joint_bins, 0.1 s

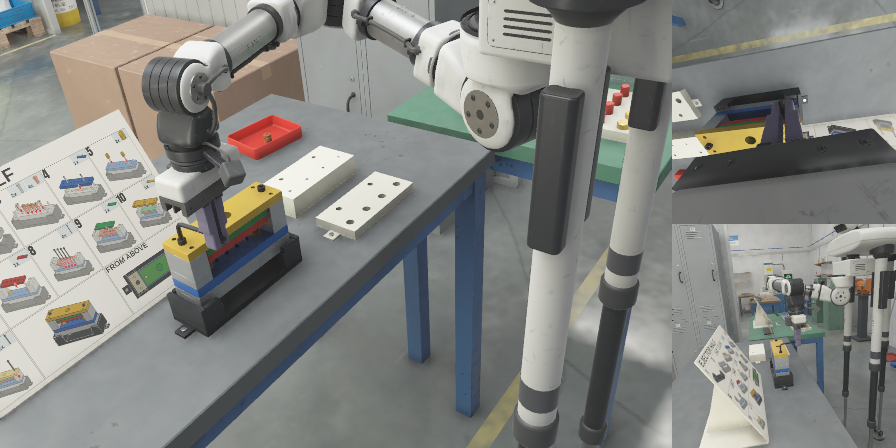R joints 21 102 -85 121 -77 88 97, 544 267 179, -1 -1 -100, -6 100 -1, 5. Torso joints 670. Base. Camera -93 735 698, 55 -62 -56, -79 -61 -10

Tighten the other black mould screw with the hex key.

126 128 128 126 129 128 139 0 128 128 128 128
